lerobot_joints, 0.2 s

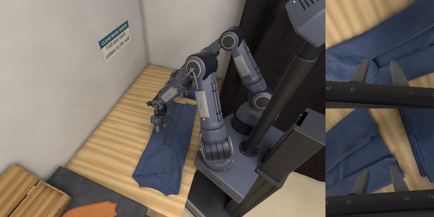R joints -26 47 -20 96 -6 40 14, 496 -107 129, 4 3 -100, 3 -100 -3, 44. L joints -43 42 -52 117 19 33 -19, 408 203 142, 4 3 -100, -5 -100 -3, 44. Torso joints 580. Base. Camera -66 596 980, 51 -45 -74, -70 -71 -5
{"right_j1.pos": -25.7, "right_j2.pos": 47.5, "right_j3.pos": -19.7, "right_j4.pos": 96.0, "right_j5.pos": -5.8, "right_j6.pos": 40.0, "right_j7.pos": 14.2, "right_grip.pos": 40, "left_j1.pos": -43.4, "left_j2.pos": 42.1, "left_j3.pos": -52.3, "left_j4.pos": 117.2, "left_j5.pos": 19.2, "left_j6.pos": 32.9, "left_j7.pos": -19.0, "left_grip.pos": 40, "t1.pos": 580.0, "forward.pos": 0.0, "left.pos": 0.0, "turn_left.pos": 0.0}

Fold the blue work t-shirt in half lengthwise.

{"right_j1.pos": -22.9, "right_j2.pos": 45.7, "right_j3.pos": -18.2, "right_j4.pos": 99.9, "right_j5.pos": -7.9, "right_j6.pos": 36.3, "right_j7.pos": 8.1, "right_grip.pos": 40, "left_j1.pos": -43.1, "left_j2.pos": 47.8, "left_j3.pos": -50.5, "left_j4.pos": 109.1, "left_j5.pos": 22.5, "left_j6.pos": 38.7, "left_j7.pos": -12.2, "left_grip.pos": 40, "t1.pos": 579.9, "forward.pos": 0.0, "left.pos": 0.0, "turn_left.pos": 0.0}
